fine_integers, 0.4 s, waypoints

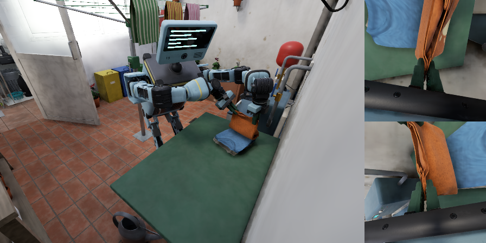R 520 194 942, 54 53 -66, 7 -81 -59, 6. L 651 198 946, 0 16 -99, -6 98 16, 7. Base. Camera 1061 -519 1409, -71 45 -55, 52 85 3
52038,19395,94241,-24041,1388,-7318,634,65125,19837,94596,-995,31259,2563,662,0,0,0

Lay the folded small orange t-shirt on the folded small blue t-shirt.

52590,13674,88547,-23516,1575,-7099,554,65700,14510,88920,-1040,31095,4004,584,-6,-25,0
